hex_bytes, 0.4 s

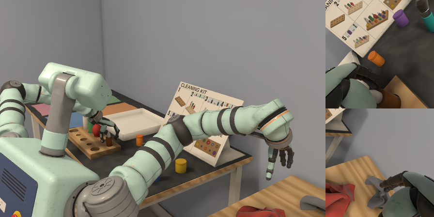R 309 428 767, 0 100 0, 70 0 72, 81, tips 13 -10 103, 18 89 104, 3 90 105. L -242 602 1359, 0 100 0, -85 0 -53, 52, tips 13 -7 105, 17 -71 106, 3 -71 105. Base. Camera 1461, 0 32 95, 100 0 0

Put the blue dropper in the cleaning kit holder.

8008008008008008000008008008008008008008008008007FE80663C8008008005A5800800800800800800800800800800800800
